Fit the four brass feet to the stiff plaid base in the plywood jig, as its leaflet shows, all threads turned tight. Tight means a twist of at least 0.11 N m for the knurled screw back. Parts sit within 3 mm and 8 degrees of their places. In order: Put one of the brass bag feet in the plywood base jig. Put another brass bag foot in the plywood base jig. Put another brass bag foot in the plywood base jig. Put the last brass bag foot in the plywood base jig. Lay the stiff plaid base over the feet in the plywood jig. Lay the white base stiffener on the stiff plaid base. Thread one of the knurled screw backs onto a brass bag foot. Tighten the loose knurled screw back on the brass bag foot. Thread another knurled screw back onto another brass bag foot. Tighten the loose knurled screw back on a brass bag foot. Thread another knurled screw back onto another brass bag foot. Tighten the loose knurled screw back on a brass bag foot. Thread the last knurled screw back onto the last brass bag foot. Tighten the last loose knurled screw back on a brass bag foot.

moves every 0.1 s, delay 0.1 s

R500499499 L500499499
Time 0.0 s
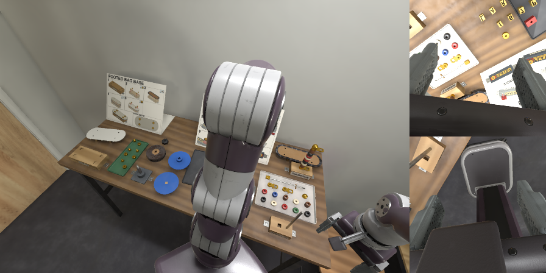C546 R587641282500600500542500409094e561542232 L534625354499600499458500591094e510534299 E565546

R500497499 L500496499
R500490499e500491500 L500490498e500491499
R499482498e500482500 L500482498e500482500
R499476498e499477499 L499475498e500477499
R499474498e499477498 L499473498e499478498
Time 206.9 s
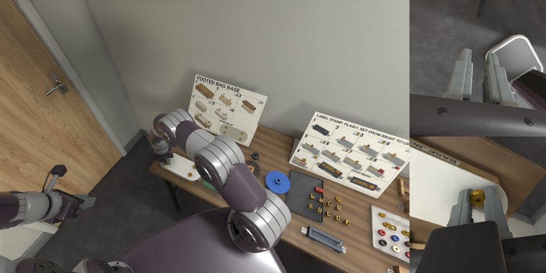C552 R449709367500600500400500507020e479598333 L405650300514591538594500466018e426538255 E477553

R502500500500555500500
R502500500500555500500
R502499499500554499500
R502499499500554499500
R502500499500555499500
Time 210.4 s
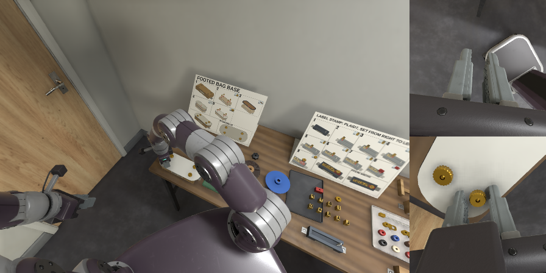C552 R449709367500600500554500416030e479599333 L405650300514591538594500466018e426538255 E477553

R501499500500445501500
R501499499500445500500
R501499499500446500500
R501499499500446500500
R501499500499445500500
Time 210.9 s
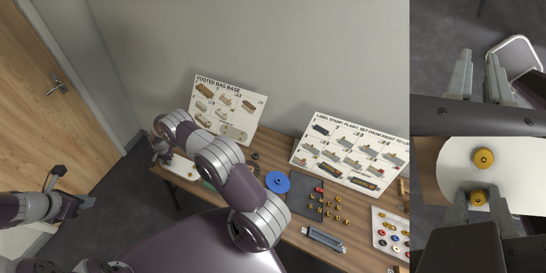C552 R449709367500600500600500502030e479598333 L405650300514591538594500466018e426538255 E477553

R501499500499445500500
R501499499500445500500
R501499499500445500500
R501499499500446500500
R502499500500446500500
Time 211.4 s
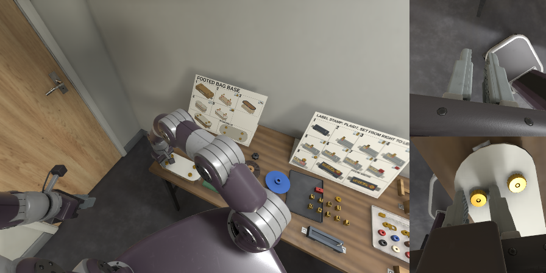C552 R449709367500600500549500587030e479599333 L405650300514591538594500466018e426538255 E477553

R502499500500445500500
R501499499500445500500
R501499499500446500500
R501499499500446500500
R501499500499445500500
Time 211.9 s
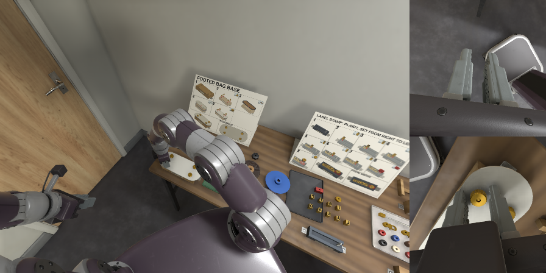C552 R449709367500600500451500587030e479599333 L405650300514591538594500466018e426538255 E477553

R501499500499445500500
R501499500500446501500
R501499499500446501500
R501499499500445501500
R501499499500445500500
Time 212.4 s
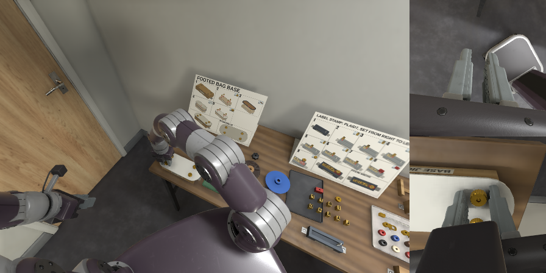C552 R449709367500600500400500503030e479599333 L405650300514591538594500466018e426538255 E477553

R502500500500449500500
R501500500500468500500
hold
R501499499
hold
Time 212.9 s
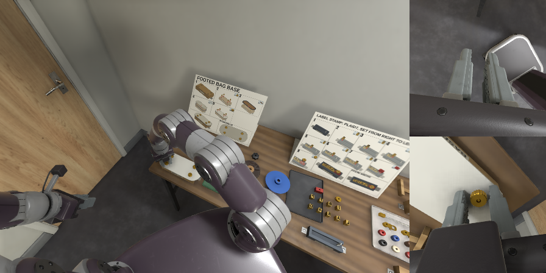C552 R449709367501600500410501455030e479599333 L405650300514591538594500466018e426538255 E477553

R501499499500504501484
R501499499500523500500
R502499499500543500500
R502499499500553500500
R502499499500555500500
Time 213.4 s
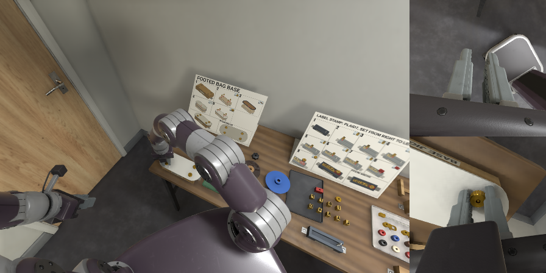C552 R450709367500600500400500508020e480599333 L405650300514591538594500466018e426538255 E477553

R502499499500555500500
R502499499500554499500
R502499499500554499500
R502499499500555499500
R502499499500555500500
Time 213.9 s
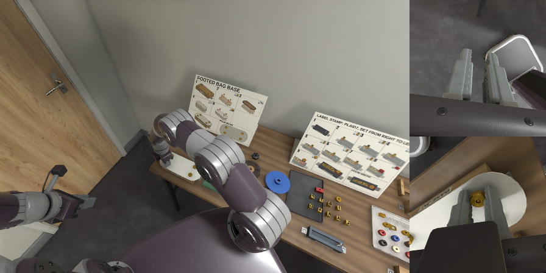C552 R450709367500600500455500589020e480599333 L405650300514591538594500466018e426538255 E477553

R502499499500555500500
R502499499500555499500
R502499499500554499500
R502499498500554500500
R502499498500555500500
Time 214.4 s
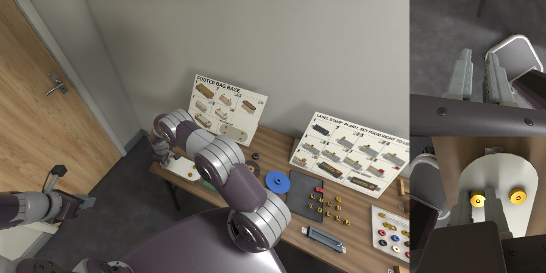C552 R449709367500600500553500585020e480598333 L405650300514591538594500466018e426538255 E477553

R502499499500555500500
R502499499500555500500
R501499499500555500500
R501499499500554499500
R501499499500554500500
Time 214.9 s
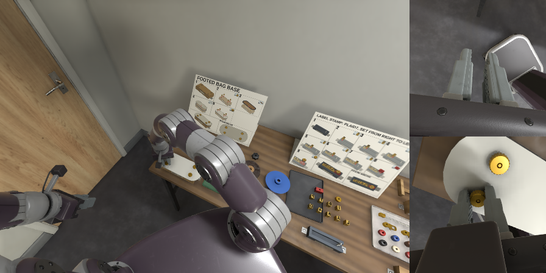C552 R449709367500600500600500498020e479599333 L405650300514591538594500466018e426538255 E477553

R501500499500555500500
R501500499500555500500
R501499499500555500500
R501499499500554500500
R501500499500554500500
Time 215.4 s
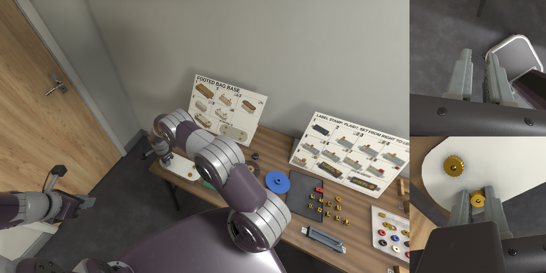C552 R449709367500600500550500413020e479599333 L405650300514591538594500466018e426538255 E477553

R501500499500555500500
R501500499500555500500
R501500499500555499500
R501500499500551499500
R501500499500532500500
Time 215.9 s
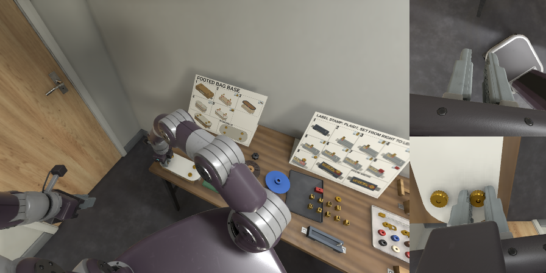C552 R449709367500600500453500412020e479599333 L405650300514591538594500466018e426538255 E477553

hold
R501499499500502500500
hold
hold
R501499499500477500510
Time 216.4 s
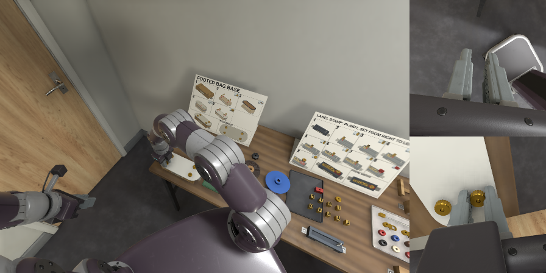C552 R449709367500600500444500417020e479599333 L405650300514591538594500466018e426538255 E477553

R501499499500454500500
R501499500500445500500
R501499500500445501500
R501499500499445501500
R502499500499445500500
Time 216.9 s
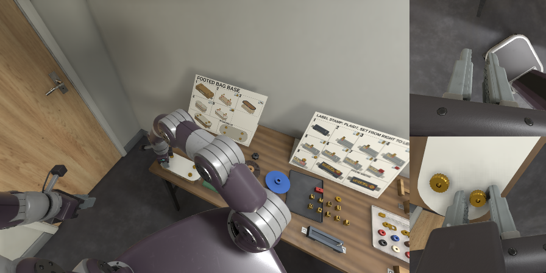C552 R449709367500600500536500407030e479599333 L405650300514591538594500466018e426538255 E477553

R501499499500445500500
R501499499500446500500
R501499499500446500500
R501499500500445500500
R501499500499445500500
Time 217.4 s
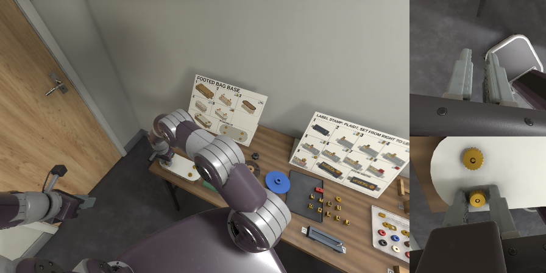C552 R449709367500600501598500483030e479599333 L405650300514591538594500466018e426538255 E477553

R501499499499445500500
R501499499500445501500
R501499499500446501500
R501499500500446500500
R501499500500445500500
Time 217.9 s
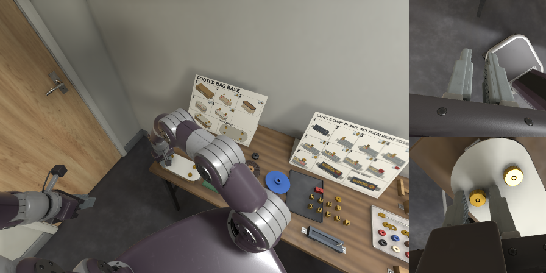C552 R449709367500600500566500575030e479599333 L405650300514591538594500466018e426538255 E477553

R501499499500445500500
R501499499500445500500
R501499499500445500500
R501499499500446500500
R501499499500446500500
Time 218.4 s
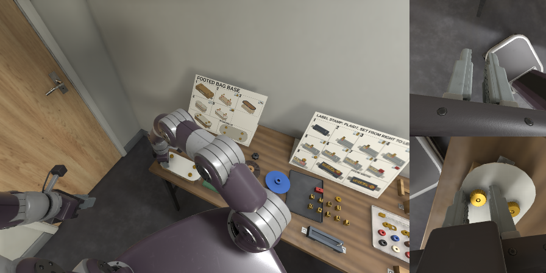C552 R449709367500600500469500595030e479599333 L405650300514591538594500466018e426538255 E477553

R501499500500445500500
R501499500500445500500
R501499500500445500500
R501499499500445500500
R501499499500449501500
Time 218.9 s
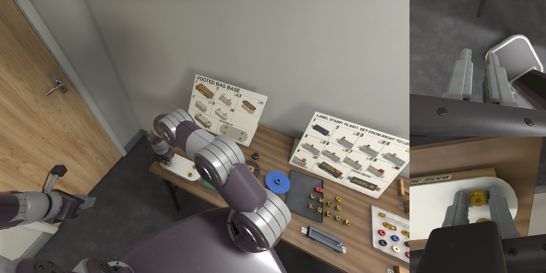C552 R449709367501600500402501522030e479599333 L405650300514591538594500466018e426538255 E477553

R501499499500468501500
R501499500500489500500
R501499500
hold
R501499499500504500471
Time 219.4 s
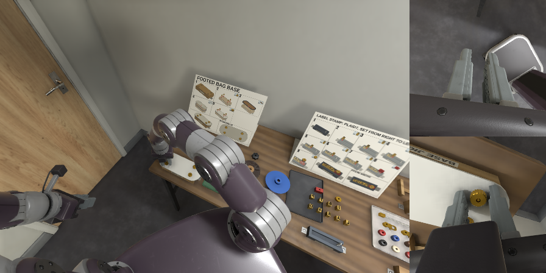C552 R449709367500600500400500494030e479599333 L405650300514591538594500466018e426538255 E477553

R501499499500523500500
R501499499500543500500
R501499499500553500500
R501499499500555500500
R501499499500555500500
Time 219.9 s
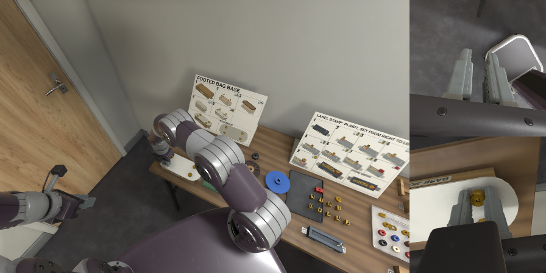C552 R449709367500600500423500563019e479599333 L405650300514591538594500466018e426538255 E477553

R501499499500555500500
R501499499500555500500
R501499499500555500500
R501499499500555500500
R501499499500554500500
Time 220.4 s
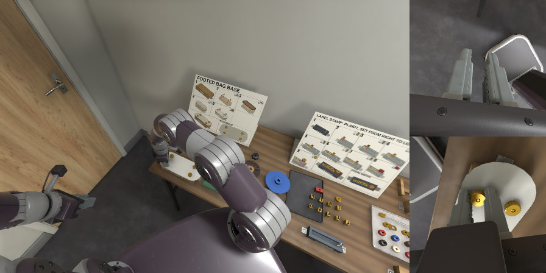C552 R449709367500600500515500599019e479599333 L405650300514591538594500466018e426538255 E477553

R501499499500554500500
R501499499500553500500
R501499499500547500500
R501499499500540499500
R501499499500536499500
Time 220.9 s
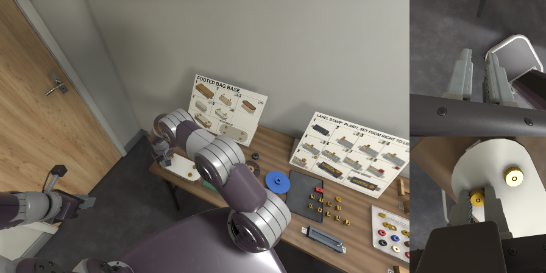C552 R449709367500600500587500549019e479599333 L405650300514591538594500466018e426538255 E477553

R501499499500535500500
R501499499500535500500
R501499499500533500500
R501499499500525500500
R501499499500496500500
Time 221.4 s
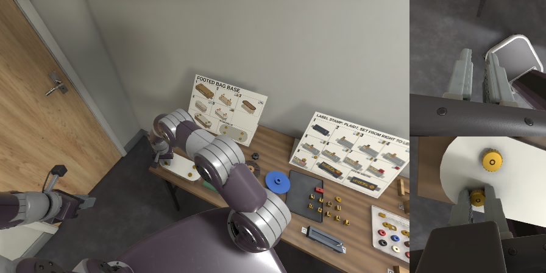C552 R449709367500600500600500493019e479599333 L405650300514591538594500466018e425538255 E477553

hold
hold
hold
hold
R501499500500509500500
R501499500500516500500
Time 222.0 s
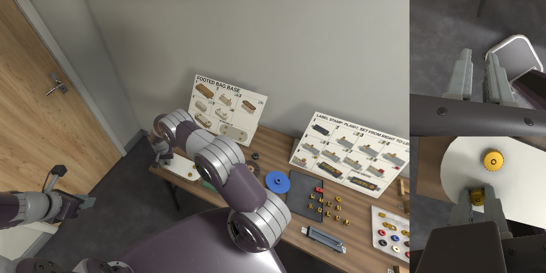C552 R449709367500600500600500502019e479599333 L405650300514591538594500466018e425538255 E477553

R501499499500513500500
hold
hold
R501499499500501500520
hold
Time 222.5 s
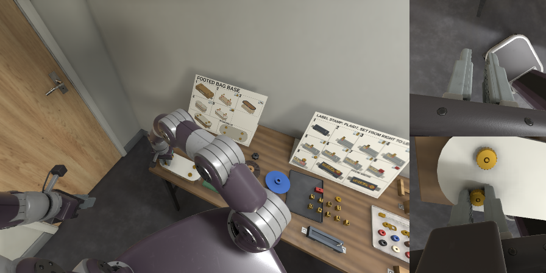C552 R449709367500600500599500488021e479599333 L405650300514591538594500466018e426538255 E477553

hold
R501499500
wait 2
R501497499
R501487499
R501475499
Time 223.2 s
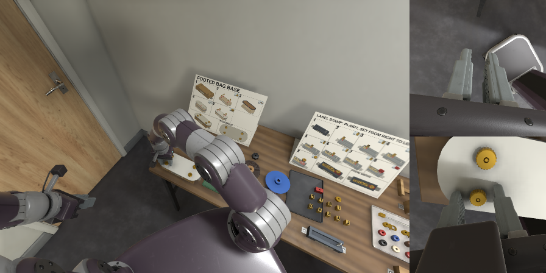C552 R449708367500600500599500488039e480597333 L405650300514591538594500466018e426538255 E477553

R501461500
R501451499
R501448499
R501452499
R501463500
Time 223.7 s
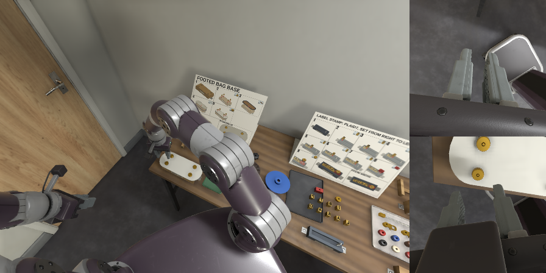C552 R449685367499600501599501488039e483578329 L405650300514591538594500466018e425538255 E477553

R501475500
R501487500
hold
hold
hold
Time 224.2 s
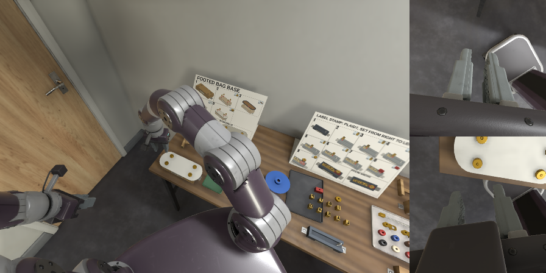C552 R449677367500600500599500488039e485574327 L405650300514591538594500466018e425538255 E477553

hold
hold
hold
hold
hold
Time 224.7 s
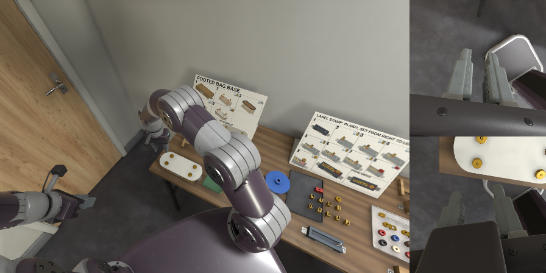C552 R449677367500600500599500488039e485574327 L405650300514591538594500466018e425538255 E477553

hold
hold
hold
hold
hold
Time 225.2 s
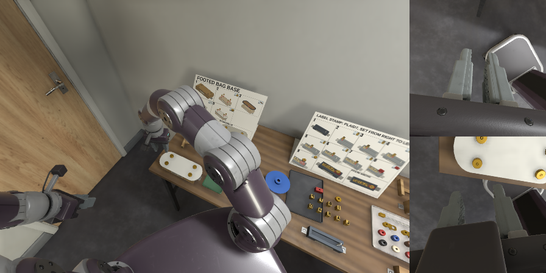C552 R449677367500600500599500488039e485574327 L405650300514591538594500466018e426538255 E477553

done
